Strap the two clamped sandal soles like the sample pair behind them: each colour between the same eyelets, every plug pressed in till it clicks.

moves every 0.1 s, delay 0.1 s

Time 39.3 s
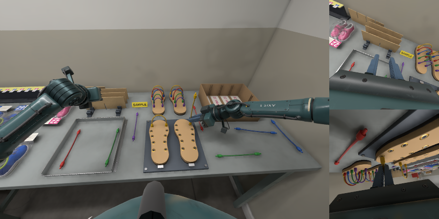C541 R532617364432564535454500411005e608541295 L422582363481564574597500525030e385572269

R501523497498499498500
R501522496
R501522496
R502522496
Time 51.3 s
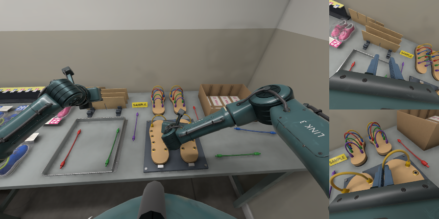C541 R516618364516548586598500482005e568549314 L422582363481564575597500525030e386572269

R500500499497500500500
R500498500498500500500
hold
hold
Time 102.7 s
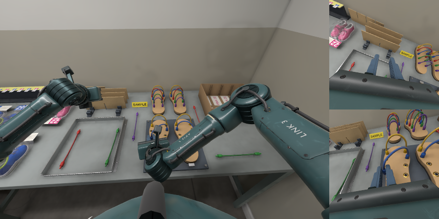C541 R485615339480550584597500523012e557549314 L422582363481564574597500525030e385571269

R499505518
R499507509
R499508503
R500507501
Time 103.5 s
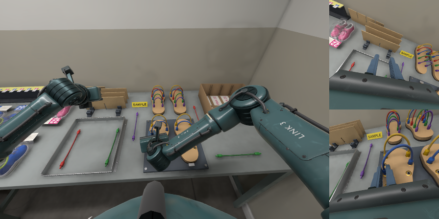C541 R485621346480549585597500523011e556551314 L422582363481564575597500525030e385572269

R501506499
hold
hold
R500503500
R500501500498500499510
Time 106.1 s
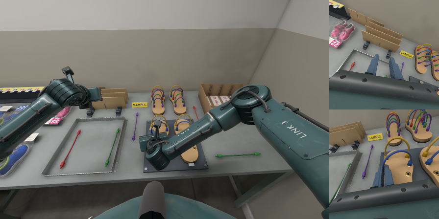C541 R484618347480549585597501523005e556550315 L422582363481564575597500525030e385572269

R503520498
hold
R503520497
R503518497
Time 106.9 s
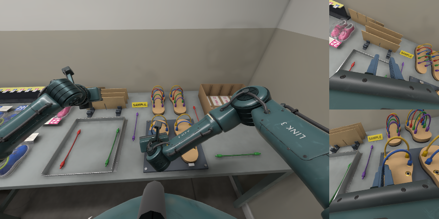C541 R485618346480548585597501523005e556551315 L422582363481564575597500525030e385572269

hold
hold
hold
R500503501500500500511
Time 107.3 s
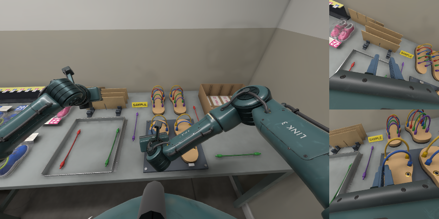C541 R484617346479547586597501523005e556550314 L422582363481564575597500525030e385572269

hold
hold
hold
R500498497500500500505 L497502498
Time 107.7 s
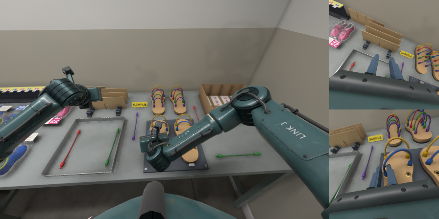C541 R485618346479547586597501523016e556551314 L422582363481564574597500525030e385572269

R503493488 L490508495497502500500
R507485480500501500500 L482514490495504500500
R513473478501504501500 L473522485494504500500
R520463484502507503509 L467530482494505500500
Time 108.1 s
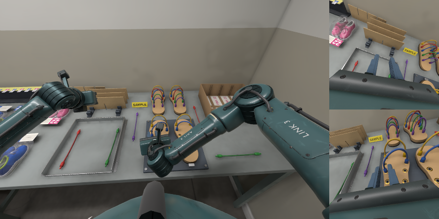C541 R488611338481547586598502520021e559548314 L414588358484569571598501521030e380570261

R530457500504512504500 L463535480494505499500
R538457515504517505500 L462538479494504499500
R544460522502518504500e530478497 L463539480495503499500
R547464523499517502500e535474494 L465540481496502499500
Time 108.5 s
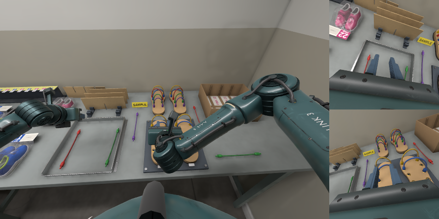C541 R503593342498542591600508499030e570540314 L398605349490575566599501514030e371564245

R550469523494514501500 L469540484498502499500
R553474522489511499500 L476536489
R557480519482506498500 L485528494499500500500
R559488515475502498500 L493520497499500500500
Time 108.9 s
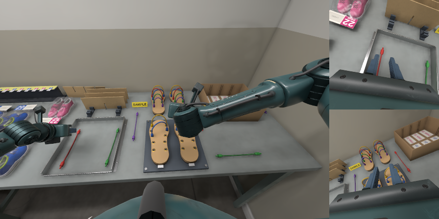C541 R527580352513557581598504482030e592528306 L387619344492576564599500512030e370561239

R557497510470497499500 L498510499
R553504505467493500500
R546509500468490502500 L500500501
R537512497472490504500
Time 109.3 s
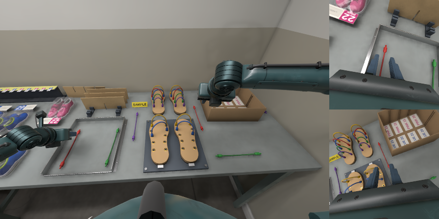C541 R550581355507588547599498490030e611525292 L386622344492576564599500512030e370562239

R527512495479492504500
R517510495487495503500e506501494
R508506496494497501500
hold
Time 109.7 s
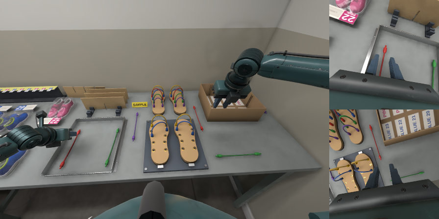C541 R558585353499596528600502499030e614527288 L386622344492576564599500512030e370563239

hold
R500501500
hold
R500500500
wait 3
L499505512500501500500
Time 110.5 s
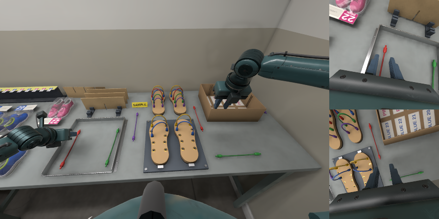C541 R558586353499596527600501499030e614527288 L386623344492576564599500512030e370563239

L498510524
L498518525500502500500
L499522519500502500491
L500517511
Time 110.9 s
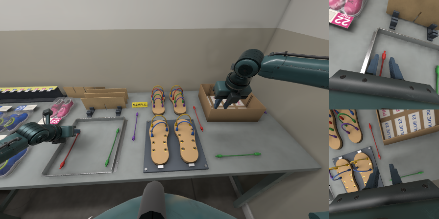C541 R558586353499596527600501499030e614527288 L386627352493577564599500510030e373568245

L500510503
L499504500
hold
hold
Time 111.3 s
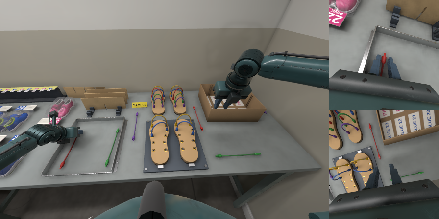C541 R558586353499596528600501499030e614527288 L386632355494576564600500509020e375572248

L499501500499500500480
hold
L501501500500500500500
hold
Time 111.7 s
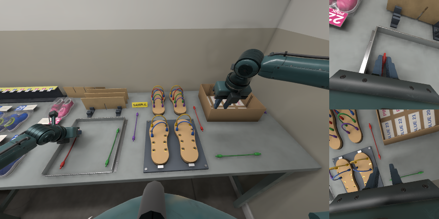C541 R558586353499596528600501499030e614527288 L385632355494577564600500509011e375572248

hold
hold
L501501500500500500510
L501501500500500500509
hold
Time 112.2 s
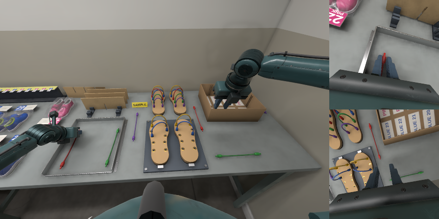C541 R558586353499596527600501499030e614527288 L386632355494576564600500509020e375572248

hold
L498502500
L498504500
L498505500499500500480
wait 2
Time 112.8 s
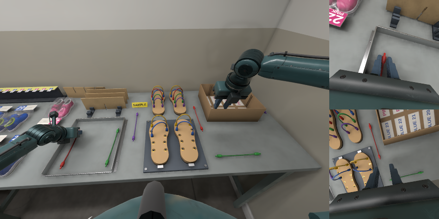C541 R558586353499596528600501499030e614527289 L385632355493576564600501509012e375572248

hold
hold
hold
L503492500
L504477499
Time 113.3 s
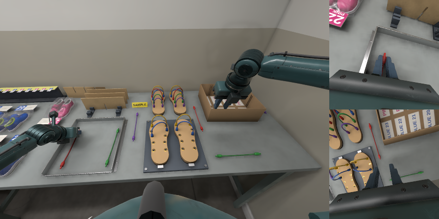C541 R558586353499596527600501499030e614527288 L386631354494577564600500509011e375571248

L506456500
L513446497500499499500
L523443496497496494500
L532446496494492489500
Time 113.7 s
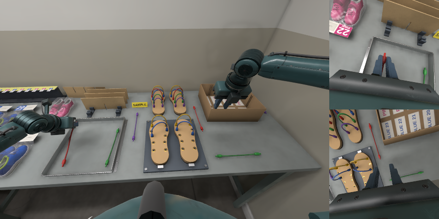C541 R558586353499596528600501499030e614527288 L392609353495578562599497512011e372564248

L542454495489486482500
L551463494486480475500
L555474494484477471500
L555485494484476470500e522515532
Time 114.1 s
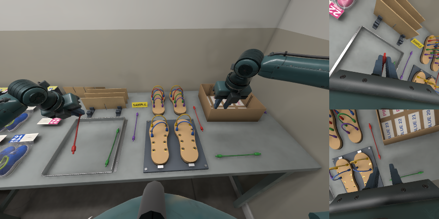C541 R558586353499596527600501499030e614527288 L413593351508588547585469542011e377565260

L554493495483475471500
L553499496483475471500
L553504497483474471500
L554509498483474471500
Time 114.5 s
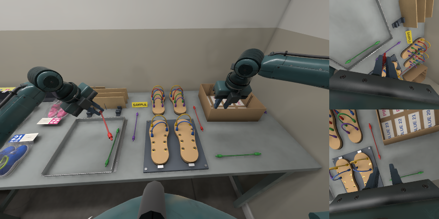C541 R558585353499596527600501499030e614527288 L437591349533589532544456578011e387573270

L554513498483474472500
L554516499482474472500
L555522500481474472500
L555527502481475473500
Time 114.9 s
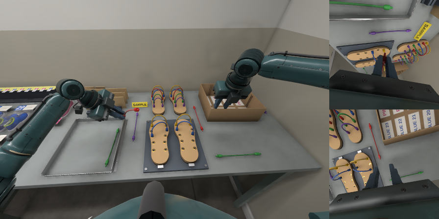C541 R558585353499596527600501499030e614527288 L458597349554580528498468595010e395581272

L550530504483478476500
L543532505487483481500
L529529506492490488500
L515523505496495495500
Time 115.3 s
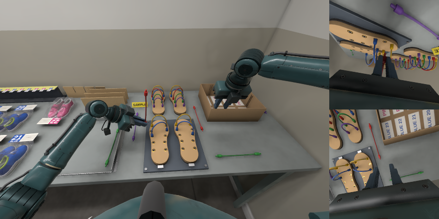C541 R558585353499596527600501499030e614527288 L480612351570565529463498593010e411596269

L506513503
hold
hold
hold
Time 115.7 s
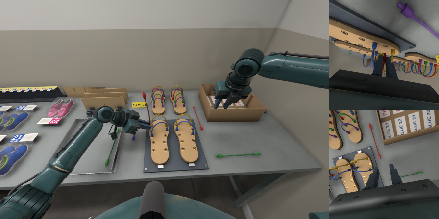C541 R558585353499596527600501499030e614527288 L481615352570565530461500592010e413597269

hold
hold
L500500500500500499500
hold
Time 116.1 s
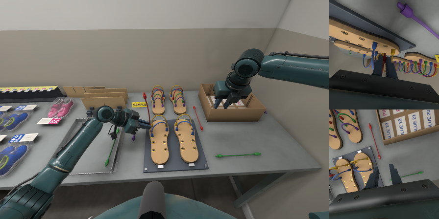C541 R558585353499596527600501499030e614527288 L481615352571564530461500592010e413597269

hold
hold
hold
L502506500
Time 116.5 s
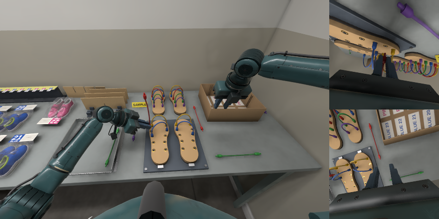C541 R558585353499596527600501499030e614527288 L481615352571564530461500592010e413597269

L504512500
L503513500
L501511500
L500509500
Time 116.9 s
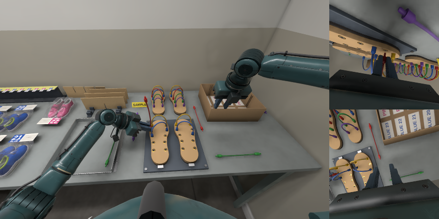C541 R558585353499596527600501499030e614527288 L482620352571564530461500592010e414598268

L500508500
L500508500
L500510500
L500509499
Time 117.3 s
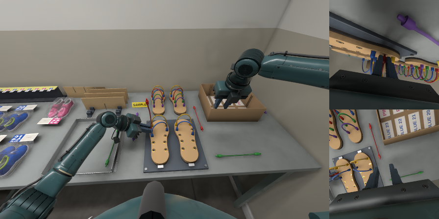C541 R558585353499596528600501499030e614527288 L482622352571564530461500592011e414599267

hold
hold
L500504500
L500502500499500502510
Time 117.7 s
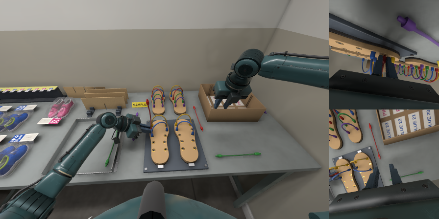C541 R558585353499596528600501499030e614527289 L482623352571563530461500592011e414599267

L500501500499500502507
hold
L500499500500500500500
L500498500
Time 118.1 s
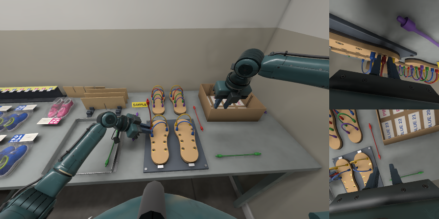C541 R558585353499596527600501499030e614527288 L482623352570564530461500592018e414599267

L502492501
L504486502
L505487502
L504492502
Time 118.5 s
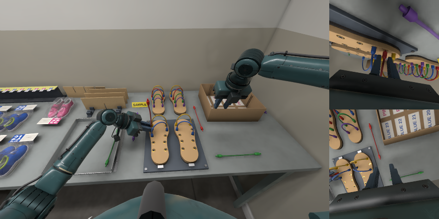C541 R558585353499596528600501499030e614527288 L484618352570564530461500592018e415598269

L502496501
hold
hold
L500500500500500500482
hold
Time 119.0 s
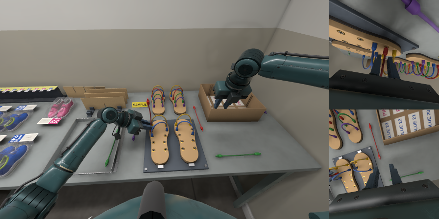C541 R558585353499596527600501499030e614527288 L484617353570564530461500592018e415597270

hold
hold
L500502500
L501510499499500501500
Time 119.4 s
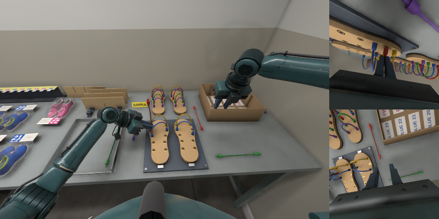C541 R558585353499596527600501499030e614527288 L484617353570564530461500592004e415597270

L501519498498500502500
L500524498
L499526497
L499523497496501504500
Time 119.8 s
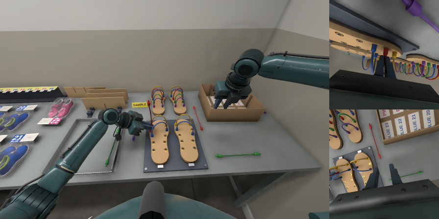C541 R558585353499596528600501499030e614527289 L485619354571563531461499592004e415598270

L498523496
L497523496496500504500
L497521496
L498513498497500503500
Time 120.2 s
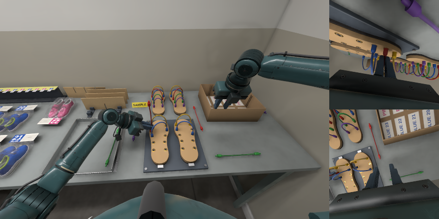C541 R558585353499596528600501499030e614527289 L484619353571563531461499592004e415598270

L500504499498500502500
L501502501499500501500
hold
L500502500
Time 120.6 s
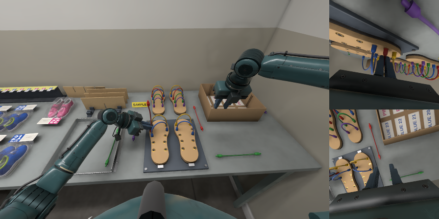C541 R558585353499596527600501499030e614527288 L484619353571564530461500592004e415598269

hold
hold
L500502500500500500511
hold
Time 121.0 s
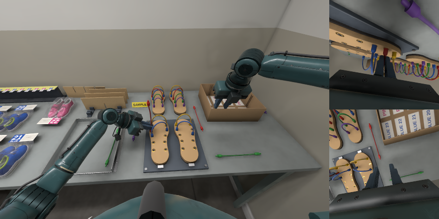C541 R558585353499596528600501499030e614527288 L484619353571564530461500592004e415598269

hold
hold
L500500500500500500506
L493493497
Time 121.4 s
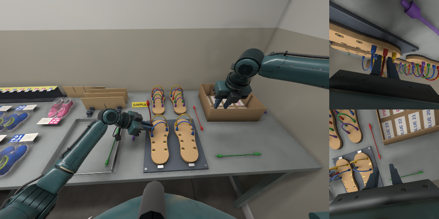C541 R558585353499596527600501499030e614527288 L484619353571564530461500592020e415598269

L485484494500499500500
L483472492508493497500
L486461492518485492500e486514462
L491460491524480486500e497523448
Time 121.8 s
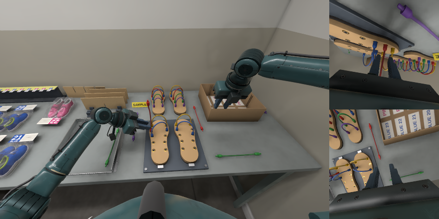C541 R558585353499596527600501499030e614527288 L479610350570559541454493589021e409600260

L495464491527477482509e513528440
L498470492527477478500e529528438
L500474493527478476500
L501478493526480476500
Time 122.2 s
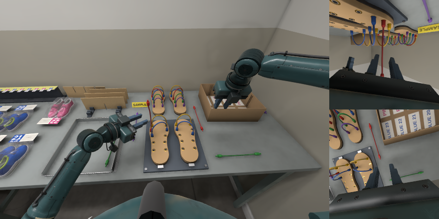C541 R558585353499596527600501499030e614527288 L477595347561516578424481563030e419611235

L502482493525483477500
L503484494523486478500
L503485495522488479500
L504484497518491484500
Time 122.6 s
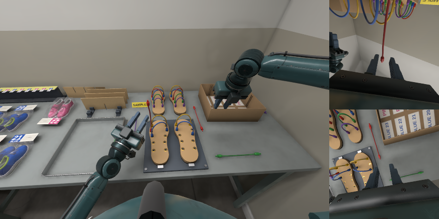C541 R558586353499596527600501499030e615527288 L479587344537468587407492536030e423613231

L504483499512494489500
L503488500506497494500
L501495500
L499499501501500500500
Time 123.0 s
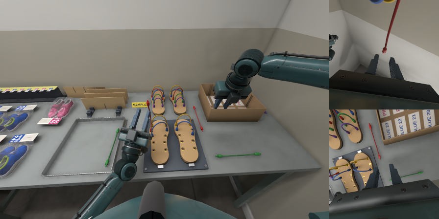C541 R558586353499596527600501499030e614527288 L480581343525450583404500528030e426613234

hold
L500501500
hold
hold
hold
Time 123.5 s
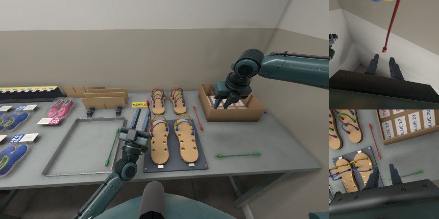C541 R558586353499596527600501499030e614527288 L480581343525450583404500528030e426613235

hold
L504501510498500500500
L508502520496500499500
L509502523496500499500
L507502520498500500470
